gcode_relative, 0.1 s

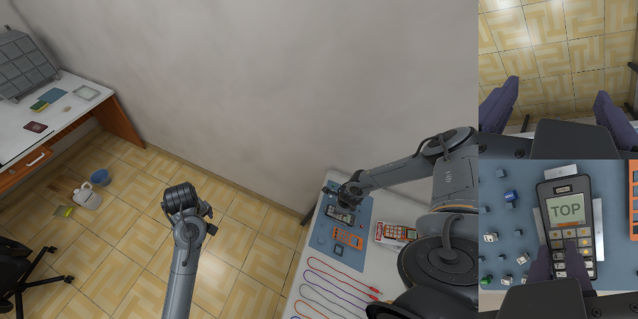R 154 -627 832, -5 -20 -98, -35 92 -17, 20. L 456 -81 1074, 0 0 -100, 0 -100 0, 94. Base. Camera 213 -49 1730, 43 -39 -82, -68 -74 0

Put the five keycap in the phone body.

T1 G91 G1 X0.1 Y0.1 Z3.5
